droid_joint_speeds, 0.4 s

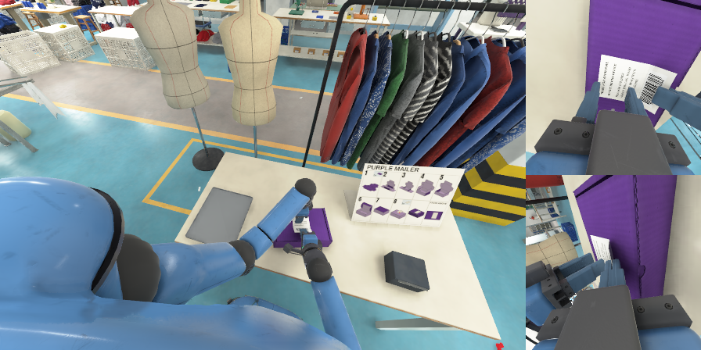R joints -30 -17 108 -12 -38 105, 462 -30 100, 75 28 -60, -56 -21 -80, 0. L joints -25 21 80 0 -99 -45, 530 10 102, 4 -1 -100, -94 -35 -3, 44. Torso joints 781. Camera 102 25 882, 59 21 -78, 33 -94 0

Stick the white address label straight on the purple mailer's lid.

[0.01, 0.00, 0.00, 0.02, -0.01, -0.01, 1.00, -0.04, 0.08, -0.25, -0.02, 0.13, 0.05, 0.54, 0.000]
